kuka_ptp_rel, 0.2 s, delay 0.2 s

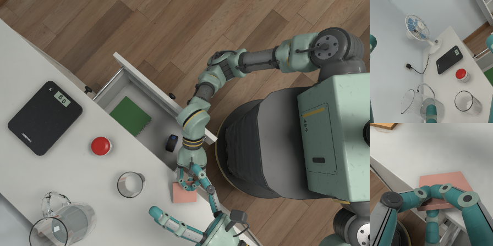R joints 39 14 -44 115 -141 85 -101, 431 113 276, 9 85 -53, 83 -36 -43, 3, tips 0 -6 146, 6 2 145, -12 9 145. L joints 79 52 -40 140 -141 73 -77, 471 105 607, 73 -67 -15, -68 -69 -26, 142, tips 0 82 147, 71 -41 147, -71 -41 147. Torso joints 277. Camera 430 21 1182, 1 -12 -99, -100 7 -1

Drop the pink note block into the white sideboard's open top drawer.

R: PTP_REL {A1 0.17, A2 0.03, A3 0.01, A4 0.16, A5 0.03, A6 0.12, A7 0.20}
R: GRIP(16.0)
